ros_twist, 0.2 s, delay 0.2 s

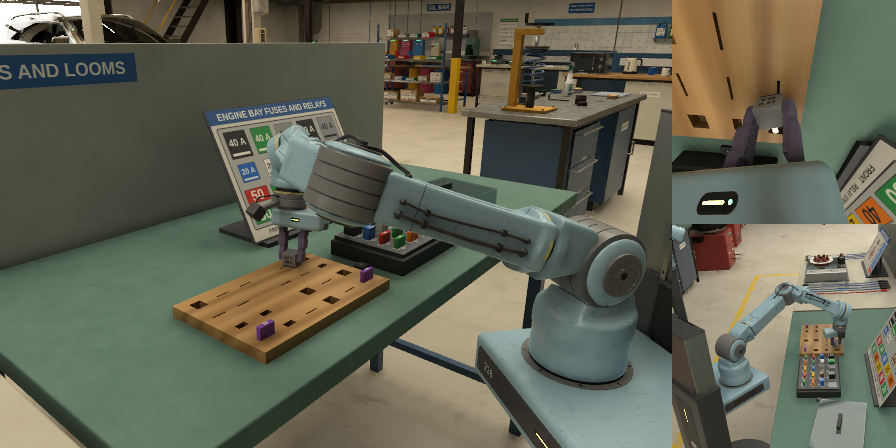R 505 -278 42, 11 18 -98, 84 -55 0, 27. Base. Camera 576 676 429, -16 -93 -33, -99 17 0

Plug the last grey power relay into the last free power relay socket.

twist: {linear: {x: 0.005, y: -0.001, z: 0.000}, angular: {x: 0.00, y: 0.00, z: 0.00}}
gripper: {position: 0.042}
cmd_vel: {linear: {x: 0.000, y: 0.000}, angular: {z: 0.00}}
